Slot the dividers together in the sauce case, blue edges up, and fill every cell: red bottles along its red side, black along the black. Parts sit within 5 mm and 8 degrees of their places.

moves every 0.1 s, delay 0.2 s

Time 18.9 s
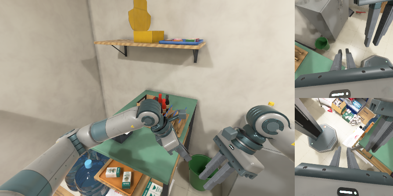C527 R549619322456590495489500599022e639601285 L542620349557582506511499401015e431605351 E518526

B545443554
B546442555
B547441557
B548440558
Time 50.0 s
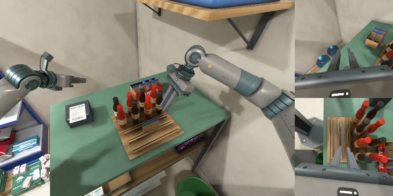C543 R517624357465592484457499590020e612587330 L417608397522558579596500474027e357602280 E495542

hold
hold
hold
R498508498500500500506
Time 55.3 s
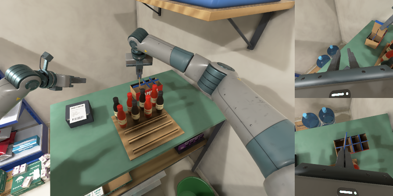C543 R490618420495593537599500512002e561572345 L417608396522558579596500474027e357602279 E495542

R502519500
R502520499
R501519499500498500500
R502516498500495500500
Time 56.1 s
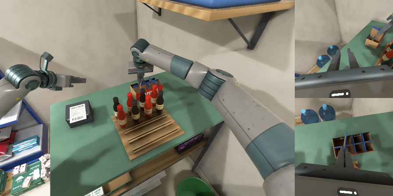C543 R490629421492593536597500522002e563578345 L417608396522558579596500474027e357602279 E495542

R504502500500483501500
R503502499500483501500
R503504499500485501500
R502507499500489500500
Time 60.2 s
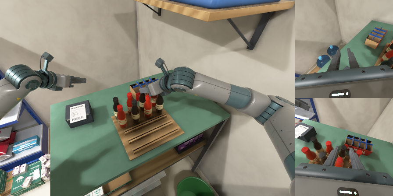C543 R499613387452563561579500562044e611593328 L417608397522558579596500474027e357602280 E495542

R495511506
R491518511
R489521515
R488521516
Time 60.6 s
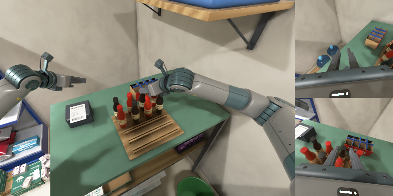C543 R497617389452563561579500562044e610595328 L417608397522558579596500474027e357602280 E495542

R488520515e486510503
R489517513e489507503
R491514512501500501500
R494509508
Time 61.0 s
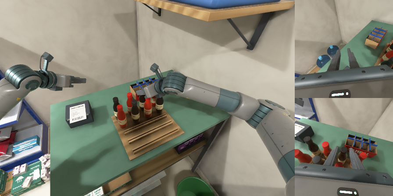C543 R493623394452563561579500562044e606599329 L417608397522558579596500474027e357602280 E495542

R497505504500500500460
R500501501500500500460
R501499499500500500470
R501499499
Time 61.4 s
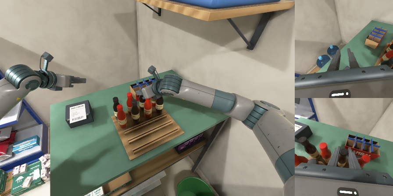C543 R491626396452563561579501562025e604600330 L417608397522558579596500474027e357602280 E495542

hold
R501490501
R501478504
R503462517500503500500
R506452534500506500500
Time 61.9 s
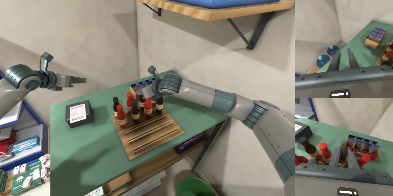C543 R492624397452562561579501562025e604599330 L417608397522558579596500474027e357602279 E495542

R512447547501509500500
R520445554501510500500e488463516
R527455558501510500500e491466513
R533468564501509500500
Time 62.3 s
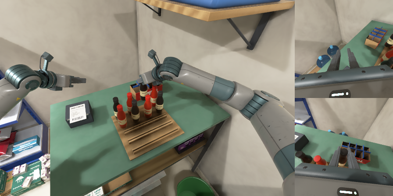C543 R495607412458563565584500554025e600589335 L417608396522558579596500474027e357602279 E495542

R534483568500507501500
R533492570
R527497560501503500500
R521499545501502500500
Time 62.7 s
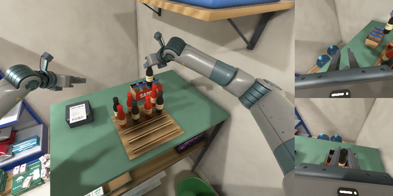C543 R505601434462563568588501548025e597581338 L417608396522558579596500474027e357602279 E495542

R513499526
R507498512
hold
hold
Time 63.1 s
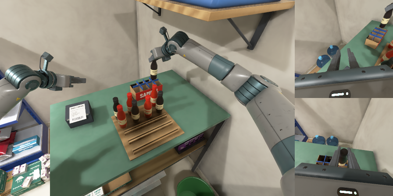C543 R509601443463562569588501547025e594580339 L417608396522558579596500474027e357602279 E495542

hold
R501500509
R502502518
R502506520
R501509514500500499500
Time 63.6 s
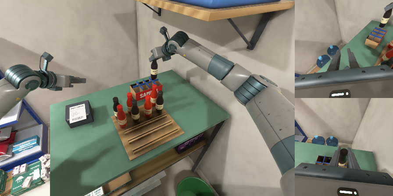C543 R509601445463562569588501547025e593579340 L417608396522558579596500474027e357602279 E495542

R501512506
R501512501
R501514499
R501516498
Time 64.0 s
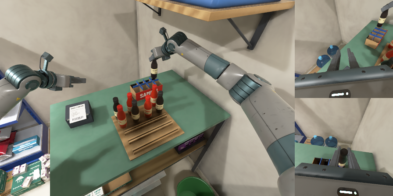C543 R510605449463563569588500547025e590580340 L417608396522558579596500474027e357602279 E495542

R501520499
R501524499
R501528499
R501531498
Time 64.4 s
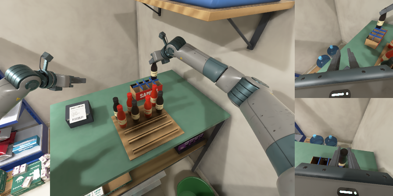C543 R510610450463563569588500547025e590584340 L417608396522558579596500474027e357602279 E495542

R501532498
R501530498
R501524498
R501518498
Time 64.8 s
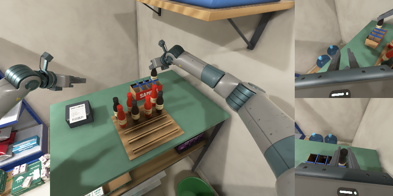C543 R510621450463563569588500547025e589589338 L417608396522558579596500474027e357602279 E495542

R501510498
hold
hold
hold
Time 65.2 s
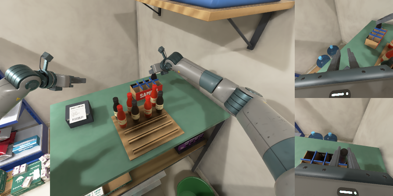C543 R510627450463563569588500547025e589592338 L417608396522558579596500474027e357602279 E495542

hold
R501500499500500500510
R500501499500500500509
hold
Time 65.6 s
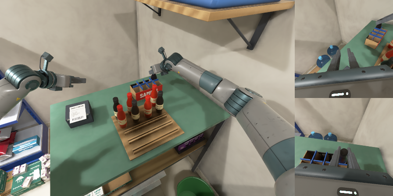C543 R510627450463563569588500547035e589592338 L417608396522558579596500474027e357602279 E495542

R501493497
R503484495
R505471492
R506461490
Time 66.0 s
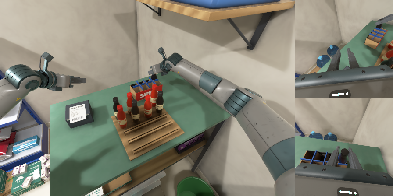C543 R510625449463563569588500547034e590592338 L417608396522558579596500474027e357602279 E495542

R507460478
R507467463500500500506e528487494
R506479445e535497488
R505490434499500500505
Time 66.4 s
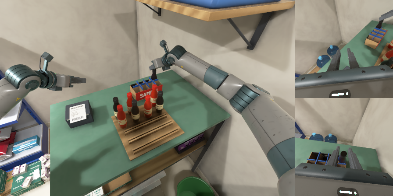C543 R511614444463562569588500547038e596587337 L417608396522558579596500474027e357602279 E495542

R504496427
R504500424
R504500424
R505501424
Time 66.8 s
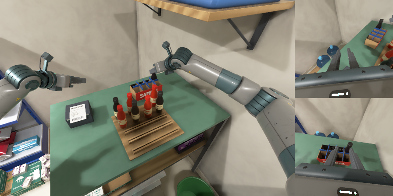C543 R513612422464563569588500547043e607589332 L417608396522558579596500474027e357602279 E495542

R504502432e525506484
R503504443e519506487
R502504460
R501504477499499500500
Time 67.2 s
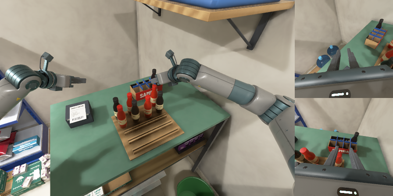C543 R514612400464562569588500547043e616592326 L417608397522558579596500474027e357602280 E495542

hold
hold
hold
hold
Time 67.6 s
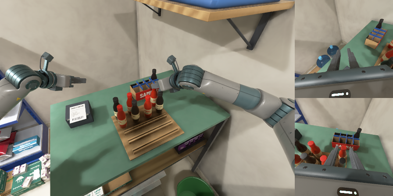C543 R514613395463563568588500547043e618593325 L417608397522558579596500474027e357602280 E495542

R498506504
R495513509
R491520514
R490522517
R490522518
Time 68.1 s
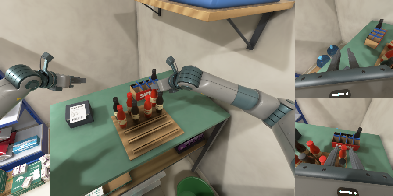C543 R513617397463563568588500548043e616595325 L417608397522558579596500474027e357602280 E495542

R491519517
R492516515
R494513512
R496509507
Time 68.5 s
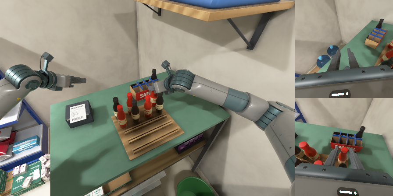C543 R509623403463563568588500548043e612598326 L417608397522558579596500474027e357602280 E495542

R498504503500500500460
R500500501501500500460
R501499499500500500460
hold
